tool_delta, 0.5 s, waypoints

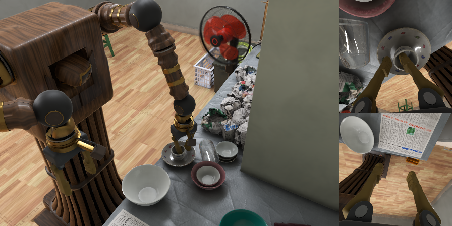R -239 554 454, 0 100 0, -58 0 -82, 60. L 21 788 772, -2 100 4, -86 0 -51, 19. Camera 829, -2 63 78, 100 4 0

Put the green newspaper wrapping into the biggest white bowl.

R500500500501500500500 L494494439500500500540
